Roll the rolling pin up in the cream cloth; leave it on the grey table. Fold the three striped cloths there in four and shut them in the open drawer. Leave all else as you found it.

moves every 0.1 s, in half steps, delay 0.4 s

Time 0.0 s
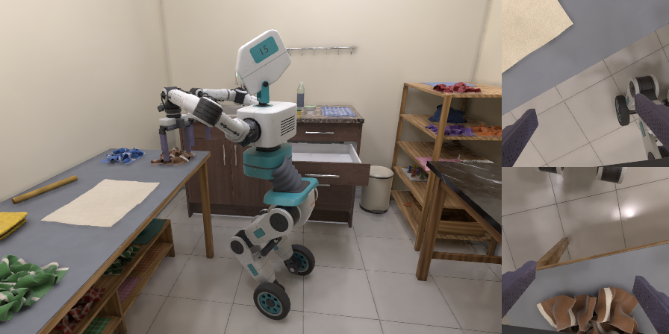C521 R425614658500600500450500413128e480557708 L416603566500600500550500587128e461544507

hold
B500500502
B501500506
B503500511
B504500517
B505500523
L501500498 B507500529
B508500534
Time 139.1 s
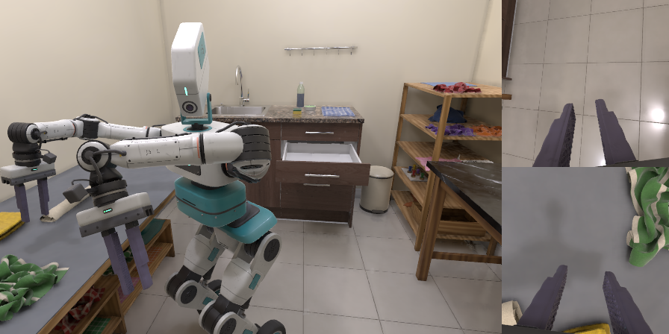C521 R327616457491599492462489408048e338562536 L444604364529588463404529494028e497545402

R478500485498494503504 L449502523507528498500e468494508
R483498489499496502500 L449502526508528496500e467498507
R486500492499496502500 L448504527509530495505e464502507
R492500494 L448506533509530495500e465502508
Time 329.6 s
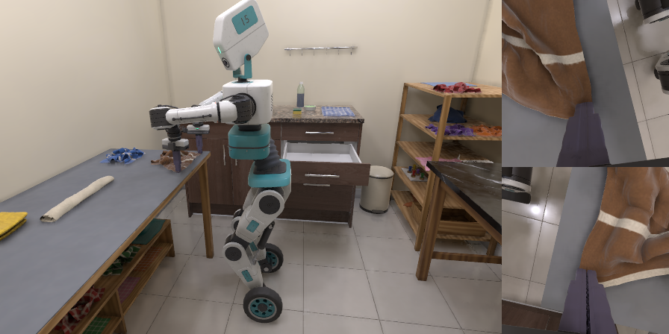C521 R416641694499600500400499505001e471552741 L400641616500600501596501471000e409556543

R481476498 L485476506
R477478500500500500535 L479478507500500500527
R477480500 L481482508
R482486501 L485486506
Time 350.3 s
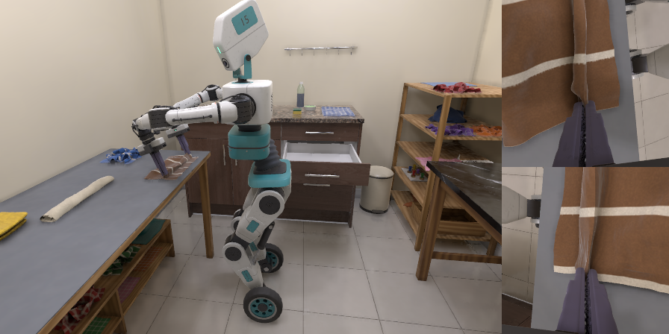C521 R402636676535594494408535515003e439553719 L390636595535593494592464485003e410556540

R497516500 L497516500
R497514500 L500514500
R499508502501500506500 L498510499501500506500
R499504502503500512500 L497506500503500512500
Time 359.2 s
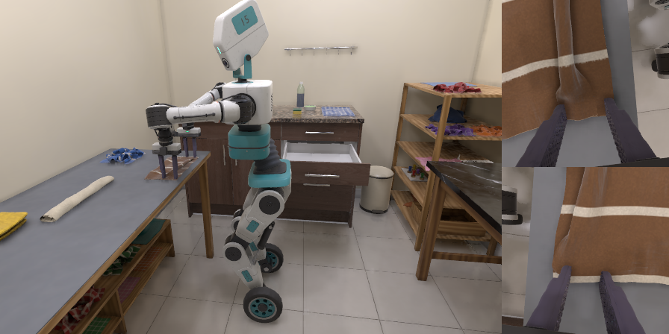C521 R406640676500600500401500516037e452550730 L395640594499600500599501484051e413551524

R500452500e504474501 L500454500
R500464500 L498464499
R500480500 L500480500
hold
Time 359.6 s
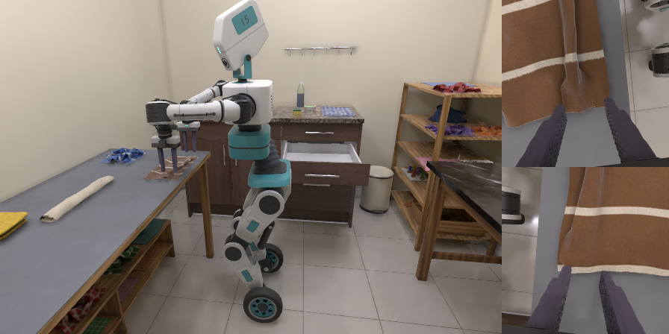C521 R406631676499600500401499516037e453547731 L395630594499600500599501484051e414547523

L500500500
hold
L503502500
L511516499499500494500
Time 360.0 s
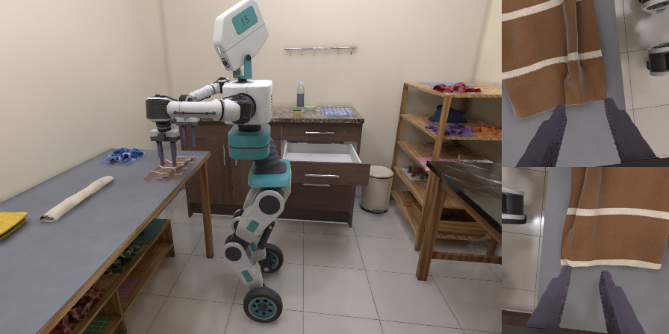C521 R406624676500600500401499516037e454543732 L395624594499600500599501484051e414544522

L522530497499500489500
L532542498498500486500
L535548497498500486500e497520508
L530546498497500488500
L521538499497500490500
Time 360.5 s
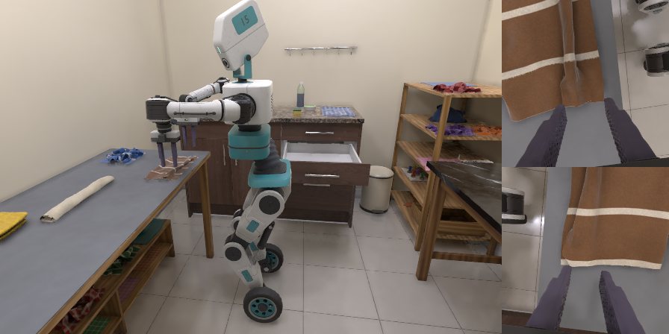C521 R406624676500600500401500516037e454543732 L397626594502600500599498484051e414544522

L513528500
L504522498
L500516500
L500510500
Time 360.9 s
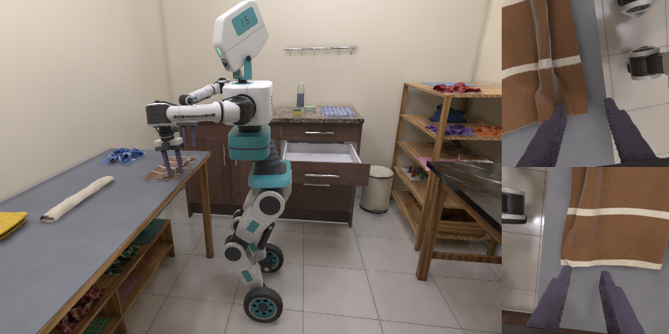C521 R406624676500600500401500516037e454544732 L403635593511599498598489484051e413549524

L504504498
L507504498
L512504494
L517504491
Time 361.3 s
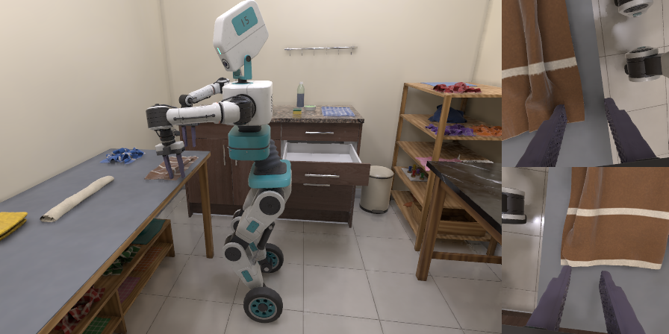C521 R406624676500600500401500516037e454544732 L405640593513599498598486484050e413552525

L520504491
L519504492
L516504492
L512502494
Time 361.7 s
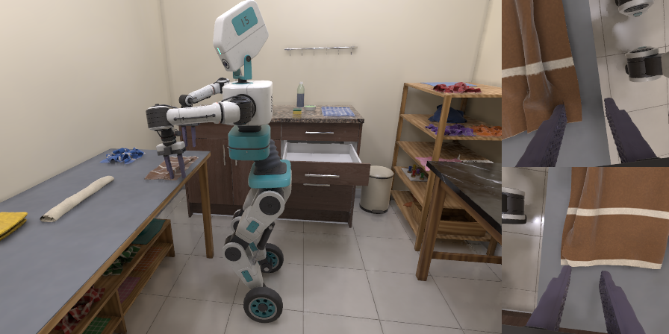C521 R406624676500600500401500516037e454544732 L406640593512599498598487484051e413552524

L508492496
L504482498
L496468499500500503500
L489458501501500506500
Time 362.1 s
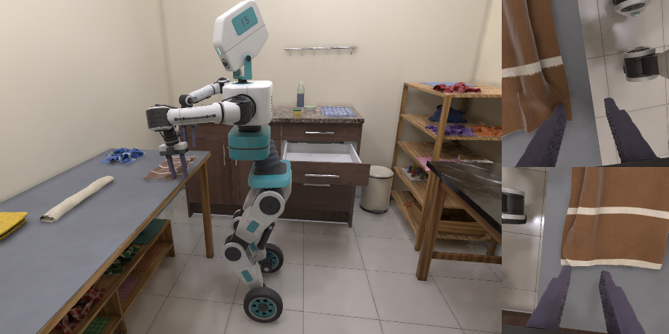C521 R406624676500600500401500516037e454544732 L409640591512599498598488484051e414552522

L488458503502500507500
L486466502501500508500
L492480501
Le500490500
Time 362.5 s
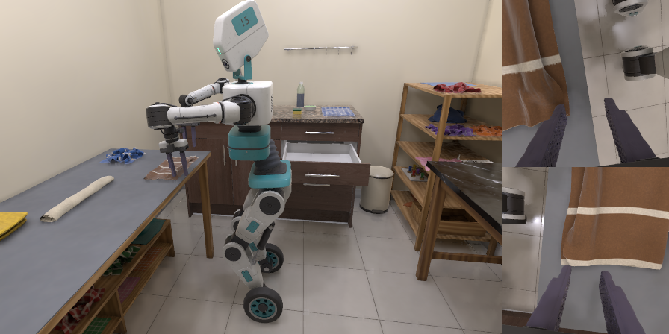C521 R406624676500600500401500516037e454544732 L409635591511599498598489484051e415550521

L499500502
hold
R498500499500502500504 L500502500500498500500
R492500497500506500500 L501500506502494501500
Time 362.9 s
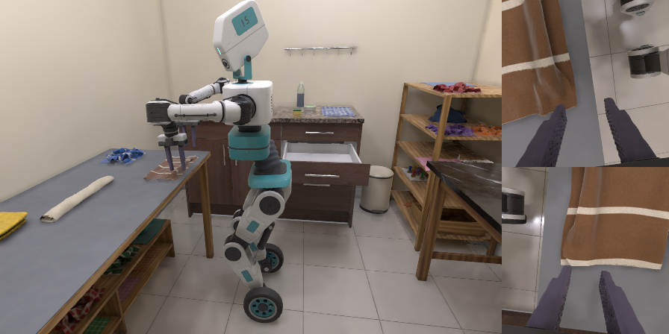C521 R406624676500600500401500516037e454544732 L407629591507600499598493484051e415546520

R484500495498512499508 L501500511500488503500
R478502493500518497500 L500502516499482502500
R475502490500524497504 L499502517499480502500
R470500489500526497500 L499502520499478502500
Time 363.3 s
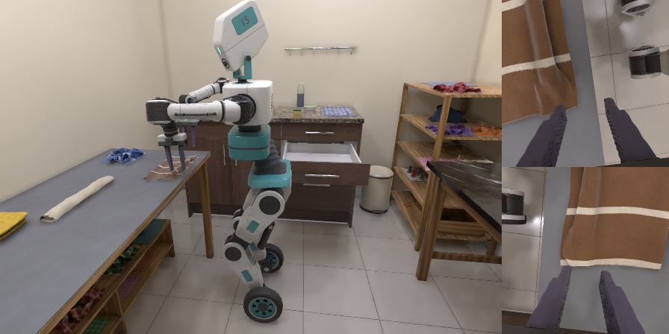C521 R405624675500600500401500517037e454544732 L407629592507600499599493485051e415546520

R466500488501528498500 L500502523499474504500
R466500486501530498500 L500502526499472504500
R466500486500530497500 L502502527500470503500
R468502485500530497500 L500502528500468503500
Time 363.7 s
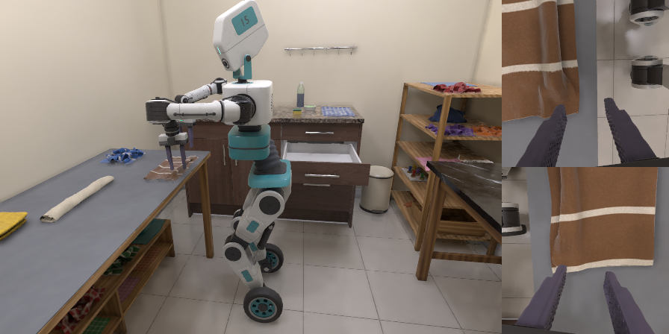C521 R400624674502600500405502532049e450544729 L407629595505600499600495498051e414546522

R470502484501532498500e475494473 L499502530499466504500e492494529
R472502483501530498500 L500502533499466504500e492494529
R475500483501528498500 L500502533502464504500e494496531
R478502480501528498500 L501502531502464504500
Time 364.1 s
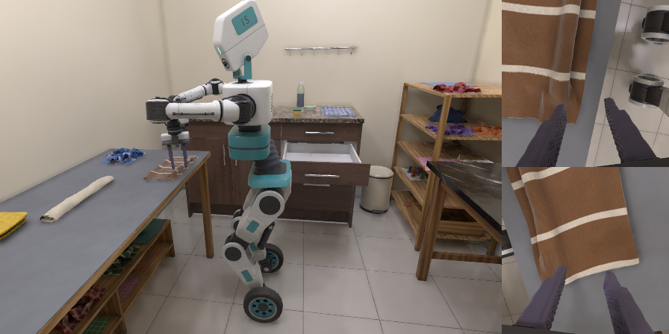C521 R393624671504600500415504552049e444544723 L407630601503600499598497521051e412546527

R480504477500528500500 L500502533502464504500
R481504472502530501500 L500502533502462504500
R481506469503530500500 L501502534502462504500
R482506465501530498500 L501502534502462504500
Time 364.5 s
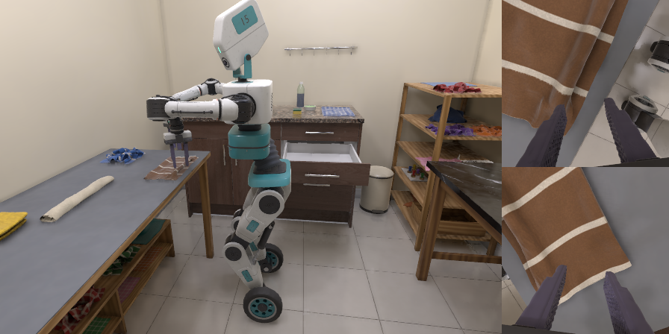C521 R387625667506600500429504570049e439543717 L407630608500600500589500546051e411545534

R482508465501530498500 L500502533502462504500
R481510462503530500500 L501502531502464504500
R483510461503532500500 L501502531503466502500
R483510461501532498500 L501502531503466502500e499498530
